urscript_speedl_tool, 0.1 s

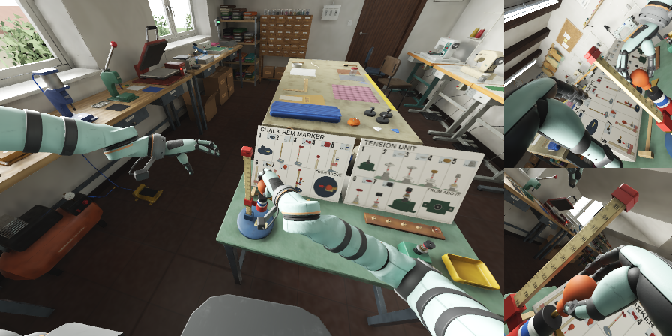R 36 413 345, -17 85 50, -23 -52 82, 36, tips 15 14 105, 19 63 106, 3 63 105. L -146 340 376, 41 89 18, -82 45 -36, 81, tips 13 10 103, 18 -89 104, 3 -89 105. Base. Camera 667, 0 70 72, 100 1 0

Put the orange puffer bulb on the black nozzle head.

speedl(in_tool([-0.003, -0.009, 0.022, 0.03, -0.10, -0.06]), a=5) # right
rq_move(190) # right
set_thumb([0.000, 0.000, 0.000]) # right
set_index([0.000, 0.000, 0.000]) # right
set_middle([0.000, 0.000, 0.000]) # right
speedl(in_tool([0.000, 0.000, 0.000, 0.00, 0.00, 0.00]), a=5) # left
rq_move(0) # left
set_thumb([0.000, 0.000, 0.000]) # left
set_index([0.000, 0.000, 0.000]) # left
set_middle([0.000, 0.000, 0.000]) # left
set_base([0.000, 0.000, 0.00])
